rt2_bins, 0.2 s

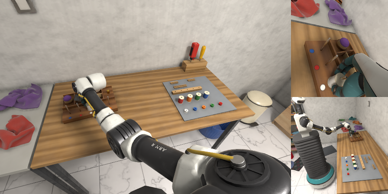R 687 -125 862, -2 0 -100, 92 39 -1, 24, tips 15 26 125, 24 64 125, 6 65 125, -10 43 56, -22 42 51. Base. Head -37 43. Camera 77 -52 1453, 56 -44 -70, -60 -80 2

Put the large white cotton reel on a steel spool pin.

0 128 128 128 128 128 128 231 127 121 129 129 131 129 128 132 129 128 128 128 128 128 128 128 128 128 128 128
